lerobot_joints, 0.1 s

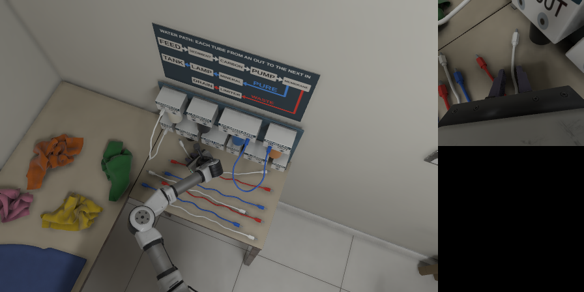R joints -50 97 107 92 128 84 -108, 864 199 17, 36 61 -71, 86 -51 0, 24. Torso joints 546. Base. Camera 302 -85 1535, 39 10 -91, 24 -97 -1
{"j1.pos": -50.4, "j2.pos": 96.5, "j3.pos": 106.9, "j4.pos": 91.8, "j5.pos": 128.4, "j6.pos": 84.0, "j7.pos": -108.0, "grip.pos": 22, "t1.pos": 545.5, "forward.pos": 0.0, "left.pos": 0.0, "turn_left.pos": 0.0}

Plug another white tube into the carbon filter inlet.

{"j1.pos": -50.5, "j2.pos": 96.8, "j3.pos": 106.7, "j4.pos": 91.9, "j5.pos": 128.2, "j6.pos": 84.1, "j7.pos": -107.8, "grip.pos": 22, "t1.pos": 545.5, "forward.pos": 0.0, "left.pos": 0.0, "turn_left.pos": 0.0}
